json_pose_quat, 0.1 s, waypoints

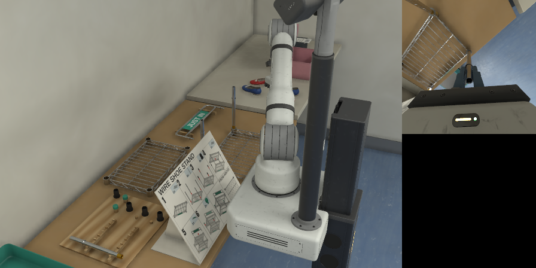R 242 -613 225, 0 0 -100, -62 -78 0, 16. Base. Camera -276 1255 1196, 37 -77 -51, -91 -42 -3
{"arm": {"position": [0.242, -0.613, 0.225], "rotation": [0.001, 0.944, -0.329, -0.001], "gripper": 0.016}, "base": [0.000, 0.000, 0.000]}

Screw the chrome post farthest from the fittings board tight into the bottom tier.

{"arm": {"position": [0.242, -0.613, 0.226], "rotation": [0.001, 0.901, -0.435, 0.001], "gripper": 0.010}}
